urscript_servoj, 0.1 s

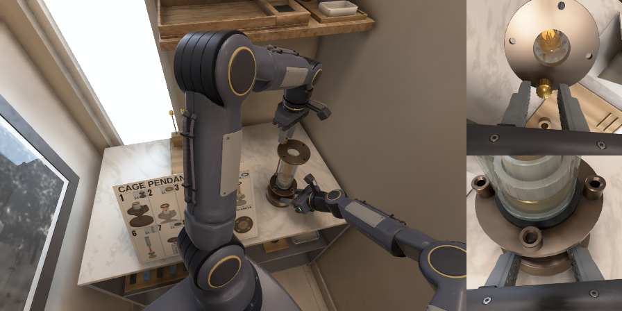R joints -18 90 24 65 3 22 -82, 453 287 767, -8 71 -70, 99 12 0, 50. L joints -1 18 -19 91 -15 67 84, 449 367 1038, 0 0 -100, -100 -10 0, 30. Torso joints 531. Base. Head 54 50. Camera 17 63 1541, 38 52 -77, 81 -59 0
servoj([-0.3162, 1.5794, 0.4221, 1.1281, 0.0606, 0.3817, -1.4269]) # right
rq_move(138) # right
servoj([-0.0233, 0.3214, -0.3318, 1.5806, -0.2587, 1.1667, 1.4705]) # left
rq_move(186) # left
set_torso([0.531])
set_base([0.000, 0.000, 0.0000])
set_head([0.9401, 0.8721])

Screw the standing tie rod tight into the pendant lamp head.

servoj([-0.3225, 1.5918, 0.4123, 1.1162, 0.0584, 0.3816, -1.4232]) # right
rq_move(139) # right
servoj([-0.0442, 0.3265, -0.3598, 1.5779, -0.2466, 1.1667, 1.6273]) # left
set_base([0.000, 0.000, -0.0003])
set_head([0.9373, 0.8719])
